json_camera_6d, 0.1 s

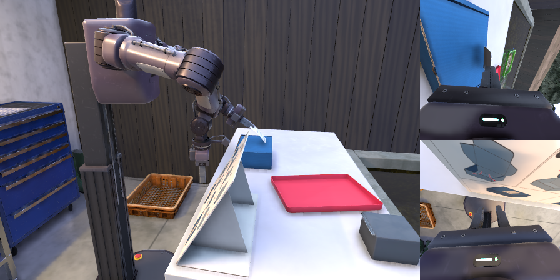R -27 140 1018, 1 94 34, 1 34 -94, 28. L 213 -69 1379, 83 56 0, 52 -77 -37, 0. Base. Camera 1342, -2 -95 -31
{"right": {"position": [-0.027, 0.140, 1.018], "rotation": [1.000, -0.015, 0.005, 0.010, 0.344, -0.939], "gripper": 0.028}, "left": {"position": [0.213, -0.069, 1.379], "rotation": [0.210, -0.308, 0.928, 0.523, -0.767, -0.373], "gripper": 0.000}, "base": [0.000, 0.000, 0.000]}

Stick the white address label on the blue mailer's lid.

{"right": {"position": [-0.027, 0.140, 1.019], "rotation": [1.000, -0.017, 0.005, 0.011, 0.343, -0.939], "gripper": 0.028}, "left": {"position": [0.205, -0.049, 1.386], "rotation": [0.211, -0.308, 0.928, 0.521, -0.767, -0.373], "gripper": 0.000}, "base": [0.000, 0.000, 0.001]}
